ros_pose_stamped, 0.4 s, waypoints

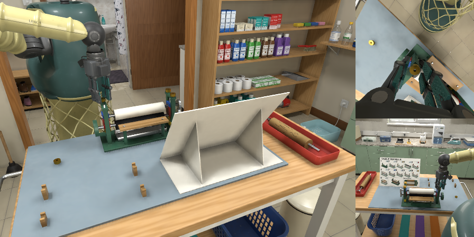R 589 -96 1068, 0 -1 -100, -15 99 -1, 33. Base. Camera 1475 -445 1439, -68 57 -46, 64 77 0
pose: {position: {x: 0.5889, y: -0.0961, z: 1.0676}, orientation: {x: -0.074, y: 0.997, z: -0.004, w: 0.000}}
gripper: {position: 0.0333}
base: {forward: 0.0000, left: 0.0000, turn_left: 0.000}

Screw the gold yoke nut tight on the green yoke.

pose: {position: {x: 0.5892, y: -0.0960, z: 1.0673}, orientation: {x: 0.040, y: 0.999, z: -0.003, w: 0.000}}
gripper: {position: 0.0183}
base: {forward: 0.0001, left: 0.0000, turn_left: 0.000}
